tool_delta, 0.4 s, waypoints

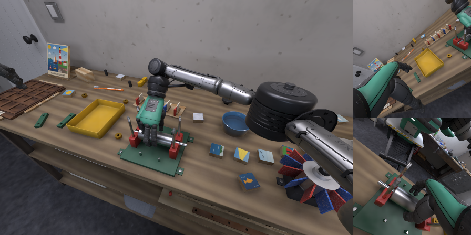R -63 390 334, 0 100 -1, -30 -1 -96, 58, tips 15 10 125, 24 83 126, 6 83 126, -10 40 66, -21 39 59. L -456 212 310, 0 100 -1, -32 -1 -95, 96, tips 15 12 123, 23 -106 124, 6 -106 125, -10 -40 66, -21 -39 60. Base. Head -7 36. Camera 451, 1 67 74, 100 -1 0

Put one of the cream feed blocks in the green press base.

R511494415501499509499t500500500i500500500m500500500r500500500l501500499 L500500500t500500500i499500500m500500500r500500500l500500501 B500500500 E499500
